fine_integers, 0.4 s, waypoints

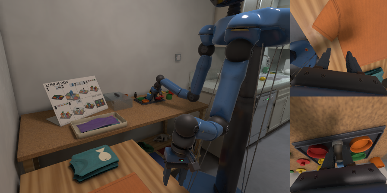R 434 -493 43, 24 -35 -90, 83 56 0, 25. L 404 529 49, 12 1 -99, 99 10 12, 47. Base. Camera 516 1019 516, -1 -96 -29, -100 0 2
43370,-49333,4255,12847,24133,-2858,2477,40376,52911,4930,20463,22683,1419,4701,0,0,0

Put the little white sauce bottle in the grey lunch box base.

43375,-49339,4226,12881,24212,-2838,4177,40383,52893,4934,20465,22685,1419,4701,-1,-4,-1
